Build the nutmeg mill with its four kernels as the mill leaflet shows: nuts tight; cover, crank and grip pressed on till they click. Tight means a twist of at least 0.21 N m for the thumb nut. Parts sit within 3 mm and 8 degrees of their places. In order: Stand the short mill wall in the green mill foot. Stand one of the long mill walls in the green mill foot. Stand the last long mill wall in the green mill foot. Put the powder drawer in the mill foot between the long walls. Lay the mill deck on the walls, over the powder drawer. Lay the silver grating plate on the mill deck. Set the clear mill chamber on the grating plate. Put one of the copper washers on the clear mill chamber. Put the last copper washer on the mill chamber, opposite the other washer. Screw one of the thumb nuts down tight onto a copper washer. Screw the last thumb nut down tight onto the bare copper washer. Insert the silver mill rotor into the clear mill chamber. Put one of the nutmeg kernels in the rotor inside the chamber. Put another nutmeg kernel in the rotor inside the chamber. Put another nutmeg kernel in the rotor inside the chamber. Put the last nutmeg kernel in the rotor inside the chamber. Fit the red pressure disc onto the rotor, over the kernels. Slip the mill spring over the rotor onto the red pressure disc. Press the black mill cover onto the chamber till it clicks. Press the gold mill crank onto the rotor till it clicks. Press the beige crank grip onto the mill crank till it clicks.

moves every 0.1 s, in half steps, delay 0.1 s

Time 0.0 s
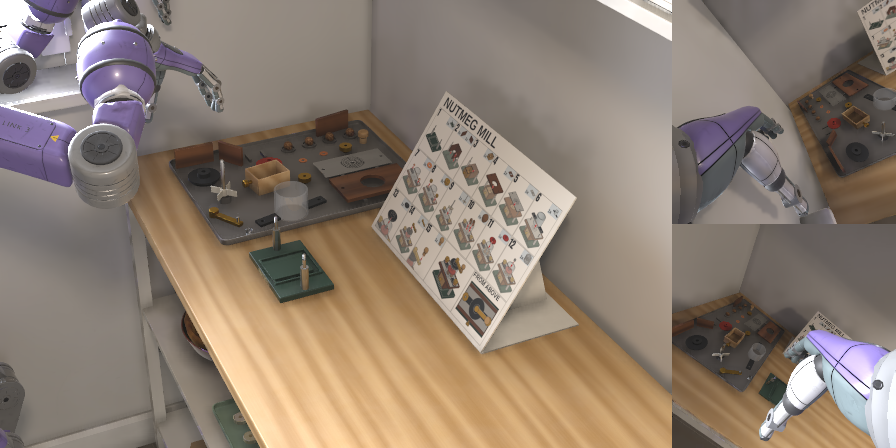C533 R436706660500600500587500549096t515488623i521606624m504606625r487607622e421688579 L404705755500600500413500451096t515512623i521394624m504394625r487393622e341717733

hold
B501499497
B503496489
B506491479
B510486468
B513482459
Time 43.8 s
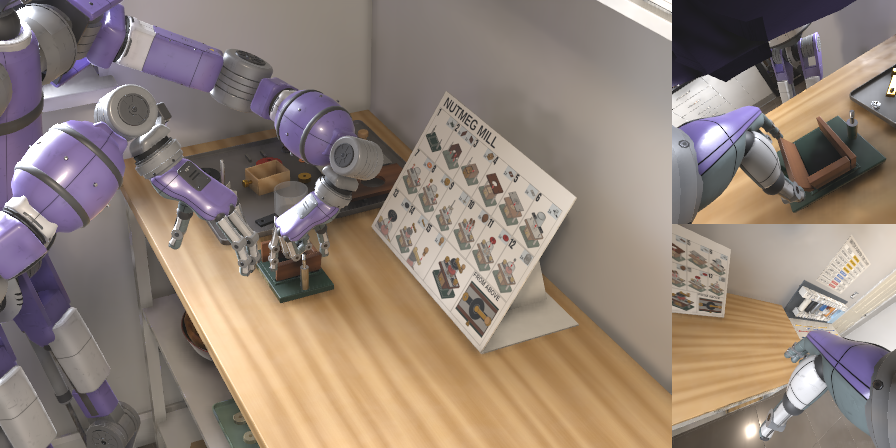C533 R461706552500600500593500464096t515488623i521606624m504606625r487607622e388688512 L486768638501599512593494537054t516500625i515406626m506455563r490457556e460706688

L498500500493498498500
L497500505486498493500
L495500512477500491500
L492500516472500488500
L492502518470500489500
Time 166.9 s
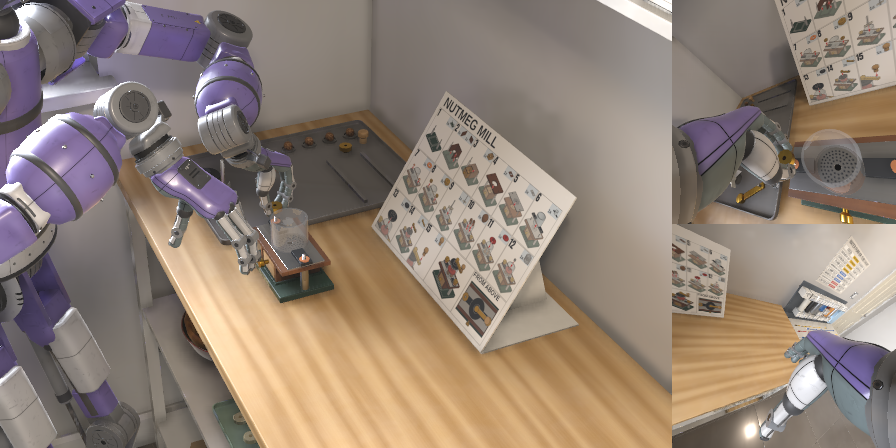C533 R461705552500600500593500464096t515488623i521606624m504606625r487607622e387681511 L475757664500600500442500419020t515470624i524436625m506434625r489457556e449699717

hold
hold
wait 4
L500500500500500498500
L500504500
L500510500
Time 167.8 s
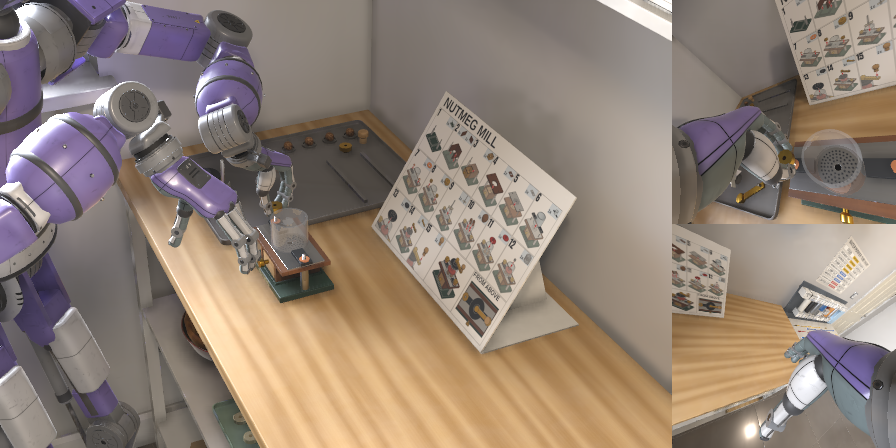C533 R461705552500600500593500464096t515488623i521606624m504606625r487607622e387681511 L475757664501600500441500419020t515470624i524436625m506434625r489457556e449699717

L500512500
L500512500
L500510500
L500510500
hold
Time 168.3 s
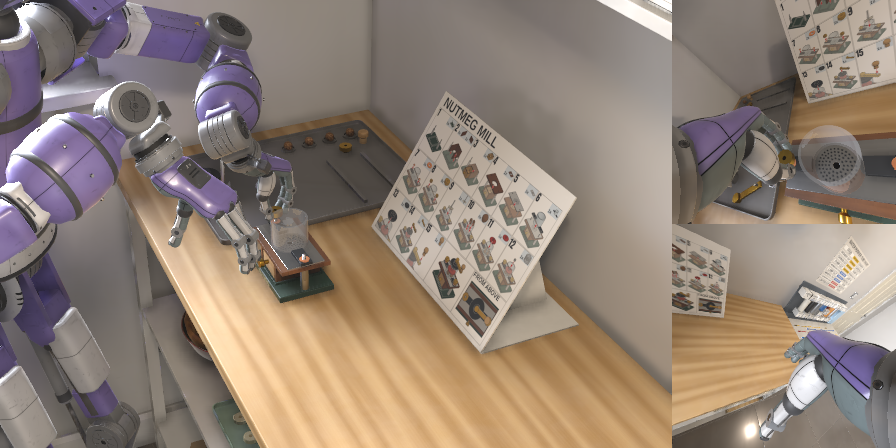C533 R461705552500600500593500464096t515488623i521606624m504606625r487607622e387681511 L475760664501600500442500419020t515470624i524436625m506434625r489457556e449701717

hold
hold
L500502500
hold
L500502500
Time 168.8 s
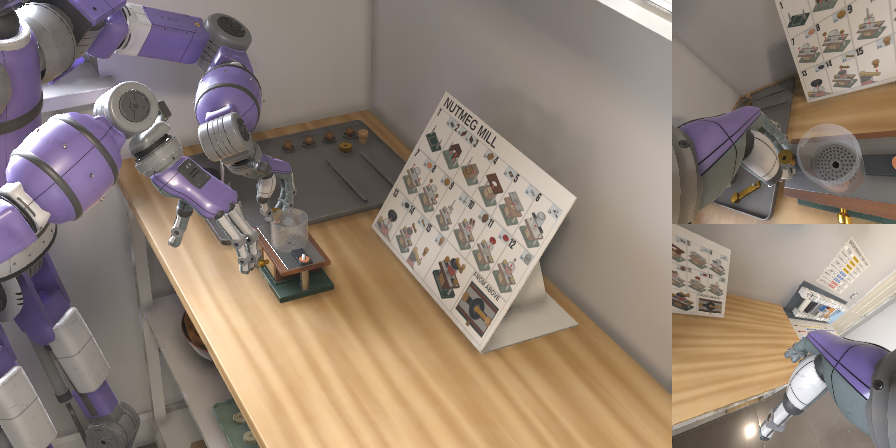C533 R461705552500600500593500464096t515488623i521606624m504606625r487607622e387681511 L475761664501600500442500419019t515470624i524436625m506434625r489457556e449701717

hold
hold
L500500500500542500500
L500502500500584500500
L499500502500598500500
L499500502500600500500
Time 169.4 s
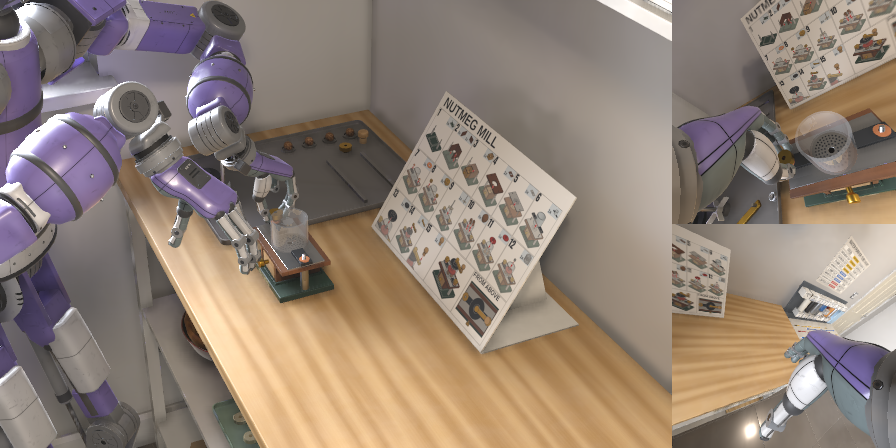C533 R461705552500600500593500464096t515488623i521606624m504606625r487607622e386681511 L475761664500600500410500456019t515470624i524437625m506434625r489457556e443694726

L499502502500600500500
L499500502500594500500t499490497i500504499m500505498
L500498500500566498500t500497499i500501499m500502499
L502498500t500501500i500499500m500499500
L504498499500466500500t500501500m500499500e522512482
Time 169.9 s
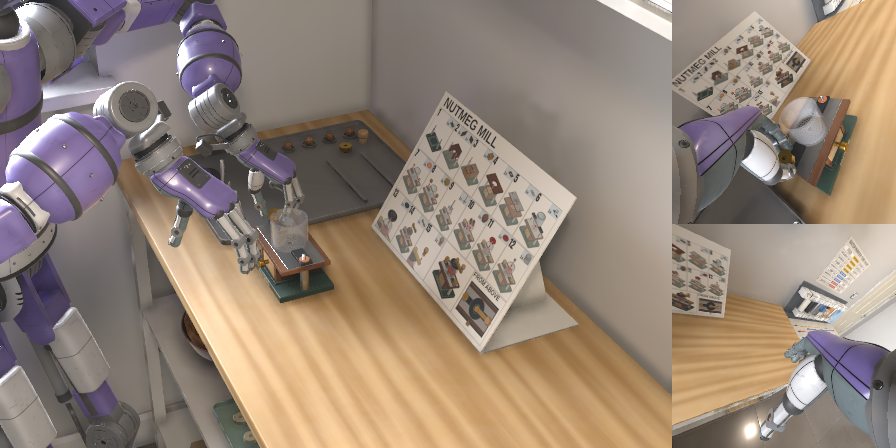C533 R461705552500600500593500464096t515488623i521606624m504606625r487607622e386681511 L474760664501600500402501521020t516471624i524436625m506434625r489457556e433684737

L504500499500416502500t500501500i500498500m500498500
L502500500500394500500t500502500i500497500m500497500
L500502500500386500500t500498499i500502500m500503500r501503510
L500500500500386500500i500504500e554560419
L498500500502390500500t500499500m500505500
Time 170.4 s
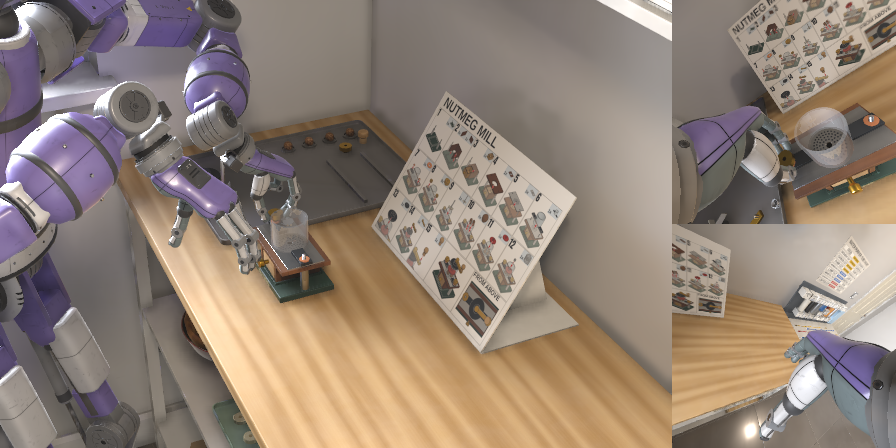C533 R461705552500600500593500464096t515488623i521606624m504606625r487607622e386681511 L475760664500600499424499435022t515472624i524436625m506433625r490460564e446697721

L500500498502414501500t500497500i499500500m500501500e543516438
L498500499502440501500t501491498i499502499m500503498r500500499e541482455
L498498500502472500500t501487496i499505498m500506497r500500497
L498498500502508500500t501487496i499506498m500508497
L499500502500556502500i499507498r500500497e489476530
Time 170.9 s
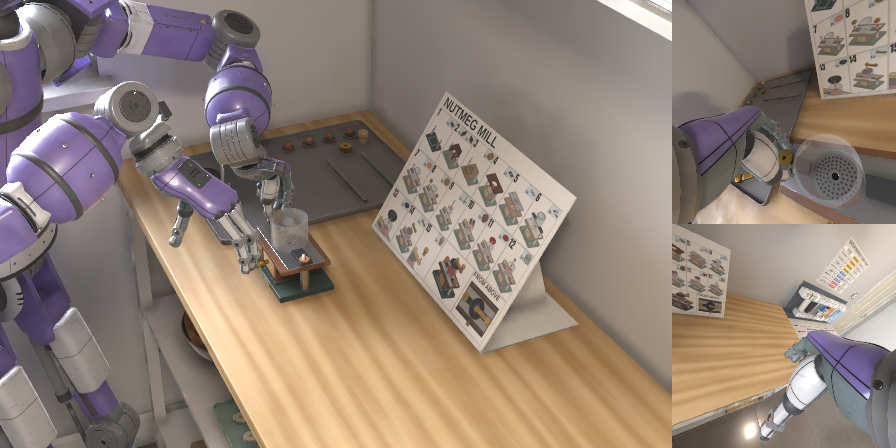C533 R461705552500600500593500464096t515488623i521606624m504606625r487607622e387681511 L475760664501600500457500410020t516469624i524436625m506433625r490460563e453697713

L500500502500596500500r500500497
L500498500500612500500
L500498500500614500500r500500497
L500498500500614500500
L500498500500610498500t499490497i499504499m500505498
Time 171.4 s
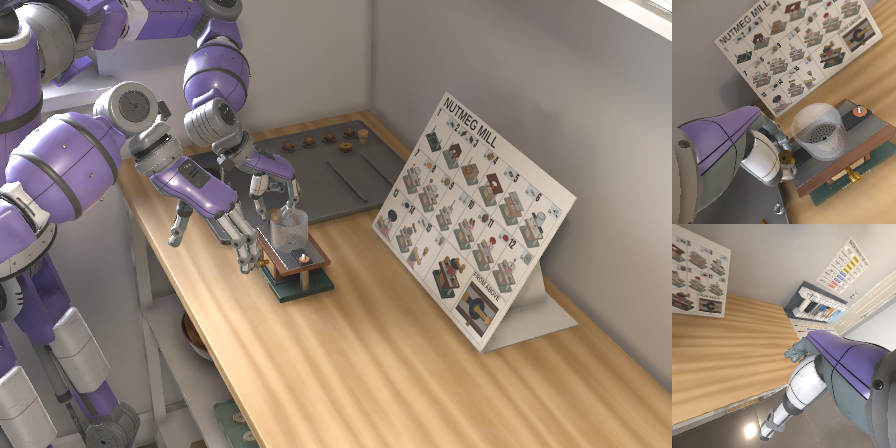C533 R461705552500600500593500464096t515488623i521606624m504606625r487607622e386681511 L475761664499600501401499485019t516470624i524437625m506434625r490460559e441686731

L500498500500580498500t500497500i500501500m500501500r500500501
Lt500501500i500499500m500499500
L502498501498468500500i500498500m500498500e519506485
L502500500498418500500t499502500i500498500m500498500r500500501
L502500500500394498500i500498500m500498500
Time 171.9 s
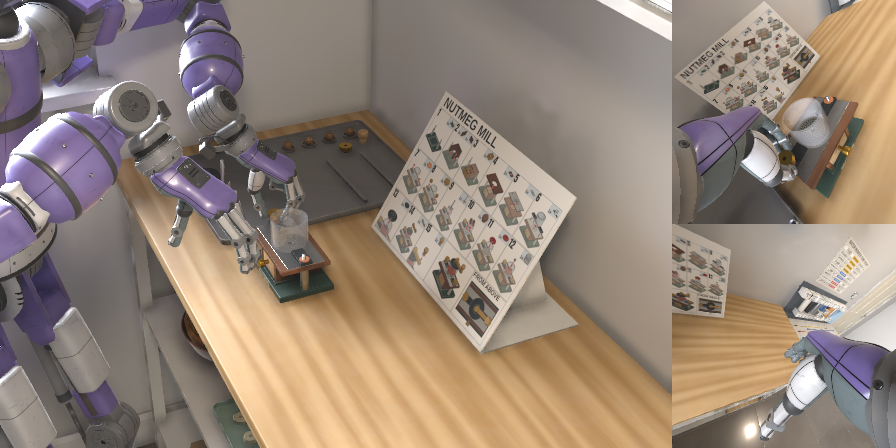C533 R461705552500600500593500464096t515488623i521606624m504606625r487607622e386681511 L475760664500600500400500492024t516473624i524435625m506432625r490460560e439684732

L500500500500388500500t499500500m500503500r500500506e569548421
L500500500500388500500m500505500
L502500500502392500500i500499500m500505500
L500500498502412501500t500496499i499501500m500501499
L498500499502436501500t501490498i499504499m500502498r500500498e519520460
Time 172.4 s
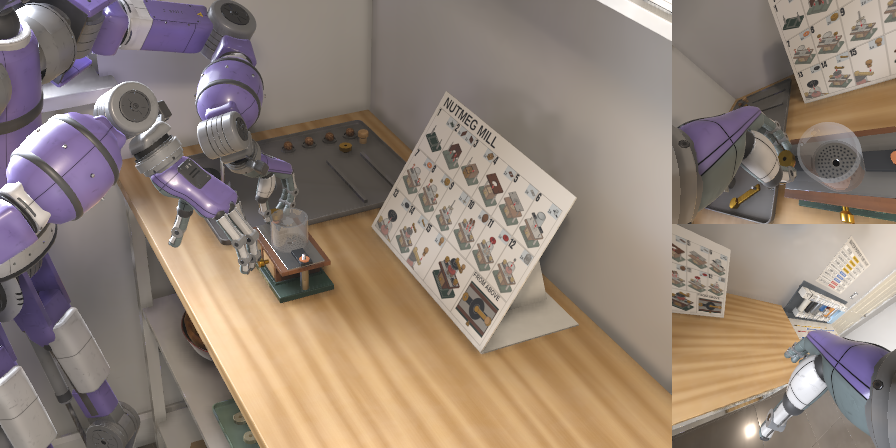C533 R461705552500600500593500464096t515488623i521606624m504606625r487607622e387681511 L475760664500600499450500414024t515473624i524434625m506434626r490460566e452696715

L498500499502472500500t502485496i499506498m500505497r500500497
L500500500500510500500t501489497i499504499r500500497
L500500502500558500500t501493498r500500497
L502500501500596500500m500505499r500500497
L502500500500612500500t501490498i500504499r500500497e458454572
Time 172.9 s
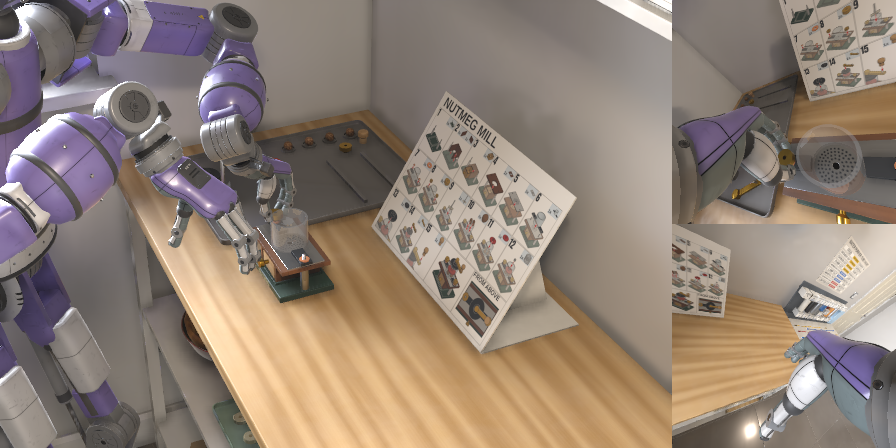C533 R461705552500600500593500464096t515488623i521606624m504606625r487607622e386681511 L475761664500600500428500430021t515471624i523435625m506435624r490460561e450693719

L500498500500614500500t501488497i500504499r500500497
L500498500500616500500t501486496i500505499m499505498r500499497
L502500500500610498500t501490497i500504499m500504498
L502498500498576499500t500497500i500501500m500501500r500500501
L502498500498530499500t500501500i500499500m501499500r500501502
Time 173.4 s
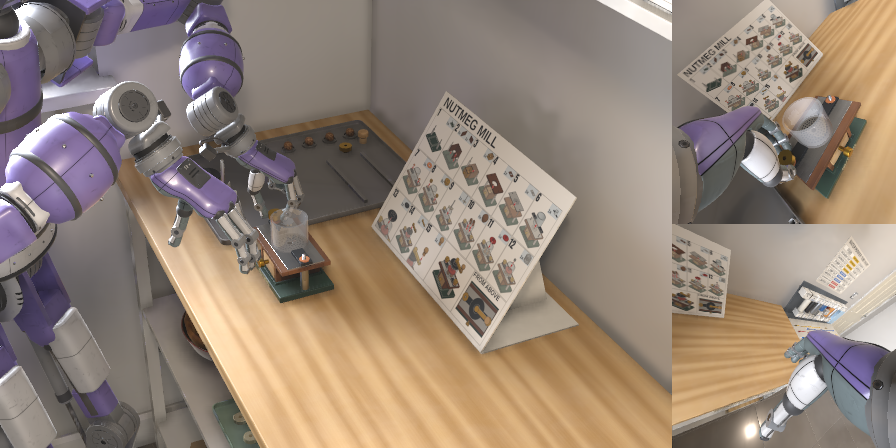C533 R461705552500600500593500464096t515488623i521606624m504606625r487607622e386681511 L474760665500600501402500518021t515472624i524436625m506435625r490459558e435682736

L501500498498468500500t500501500i499498500m500498500
L501500498498416500500t500501500i500497500m500498500e556532451
L501500498500394500500i500498500m500498500
L500500500500388500500t500497500i501501500m500502500r500500507
L498502500500388500500t500499500i500503500m500504500e559548420
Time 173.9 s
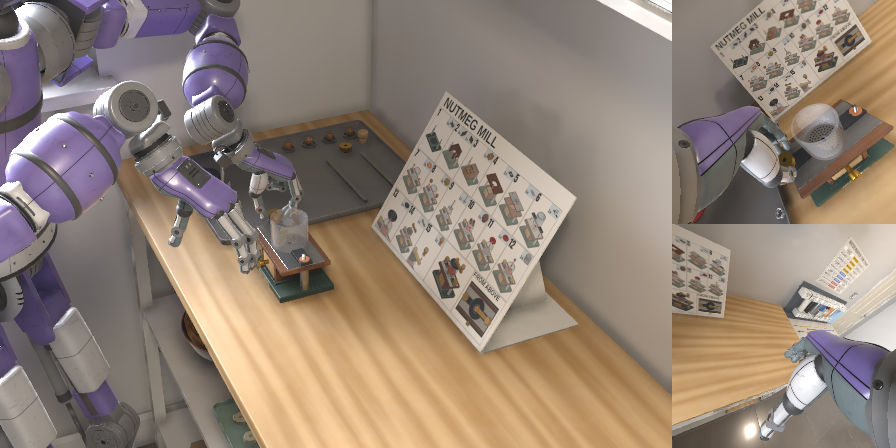C533 R461705552500600500593500464096t515488623i521606624m504606625r487607622e386681511 L475760664500600499412500453025t515473624i524433625m507433625r490460561e446690725

L500500500502392501500i500503501
L500500500502412501500i500503501m500499500
L498500499502436501500t500496499i500499500m500502499
L496500499502472501500t501491498i499501499m499505498r500500498
L498500500502510500500t501487497i499504498m499508498r500500497
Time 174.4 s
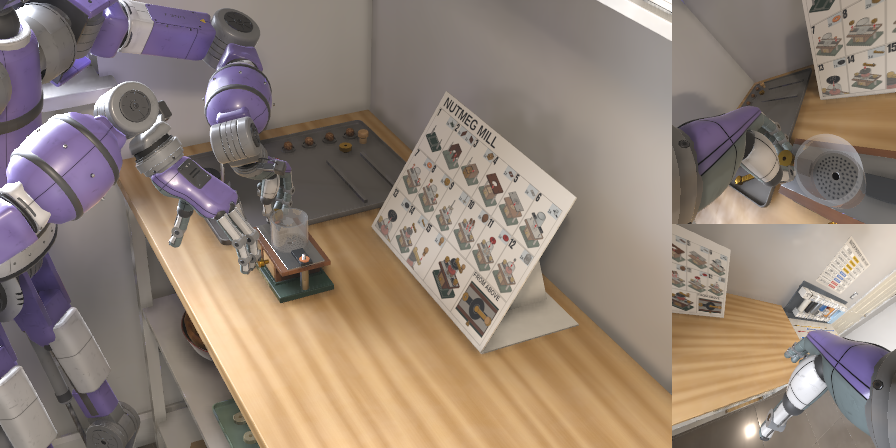C533 R461705552500600500593500464096t515488623i521606624m504606625r487607622e387681511 L475760664500600500461500408022t515471624i524434625m507433626r490460566e453697712

L498500500500556500500t501488497i499506498m499508497r500500497e489474530
L500500500500596500500i499506498m500508497r500500497
L500500500500612500500r500500497
L500500500500614500500t499488497r500500497
L500500500500616500500r500500497
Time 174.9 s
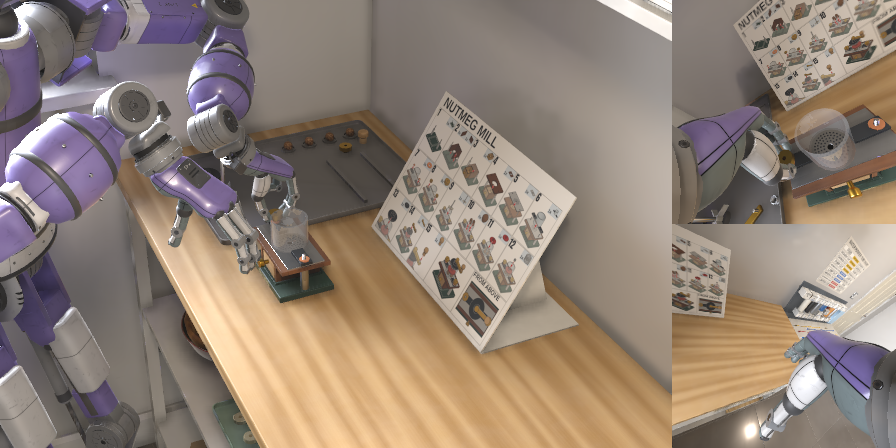C533 R461705552500600500593500464096t515488623i521606624m504606625r487607622e386681511 L475761664500600500406500466020t517470624i523436624m506435625r490460561e444688727

L500498500500610498500
L500498502498566499500i500504499r500499497
L502498501498526499500
L502500500
Lt498487496r500499499
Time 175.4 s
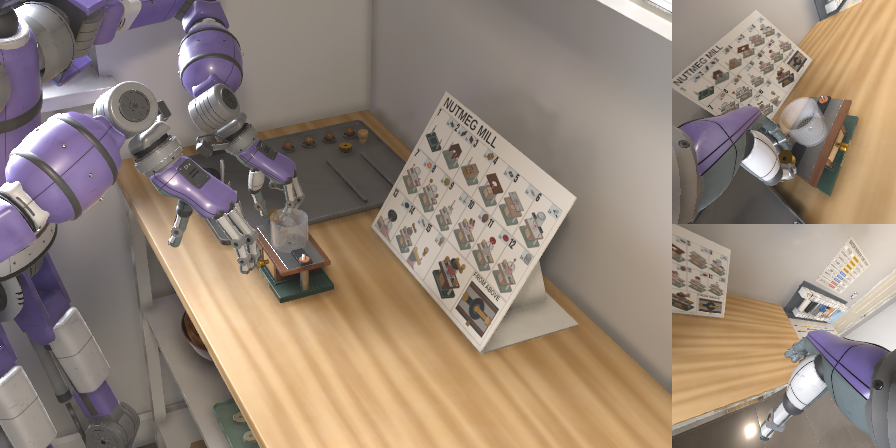C533 R461705552500600500593500464096t515488623i521606624m504606625r487607622e386681511 L474760664501600500402500518020t516470624i524437624m506435625r490459557e434682737

Lt498490497i499502499m500505498
L502500500500506500500t500497499i500501500m500502499
Lt500501500i500499500m500499500r500501501
L502500500500464500500t500501500i500499500m500499500
L502500500498416500500t500501500i500498500m500498500e558532451
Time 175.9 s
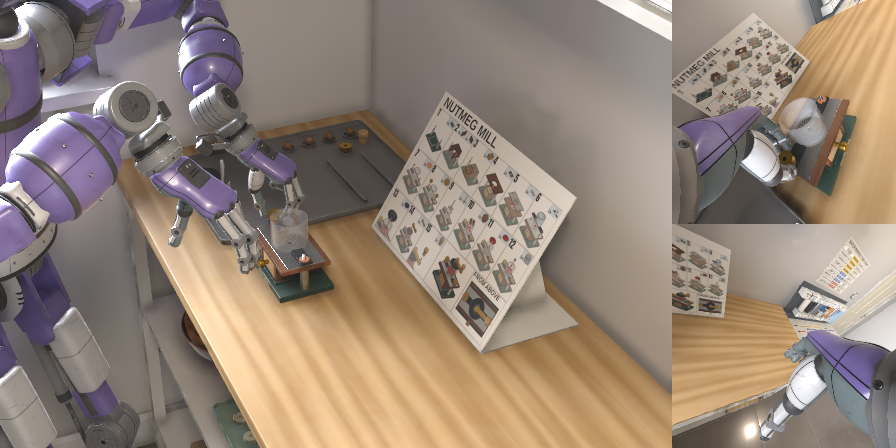C533 R461705552500600500593500464096t515488623i521606624m504606625r487607622e386681511 L475760665501600500401500517023t516472624i524436625m506434625r490459557e434681737

L502500500498394500500t500501500i500498500m500497500
L502500500500390500500t499499500i500498501m501503500r500501509
L498500500502390501500t499496499i500499500m500502499e560544417
L498500499502390501500t500490498i499503500m500504499r500500505
L500500498502412500500t501486497i499506499m500505498r500499498
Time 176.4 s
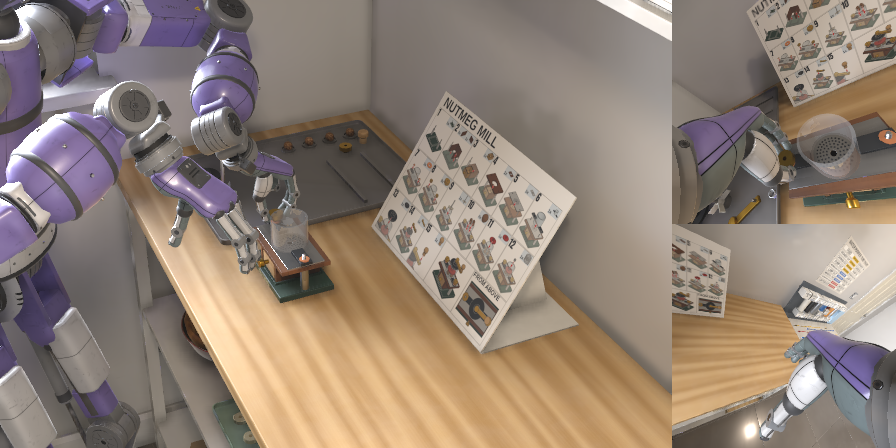C533 R461705552500600500593500464096t515488623i521606624m504606625r487607622e387681511 L475760664500600499438499421023t514472624i524434625m506434625r490460565e452694717

L500500500502438500500t503486496m500506498r500500497
L500500500502474501500i499506499m500507498r500500497
L500500500502510501500t503487496i499506498r500500497
L500500502500556500500t503490497m500506498
L500500500500594500500t502491498i500504499m500504499r500500497e473462556
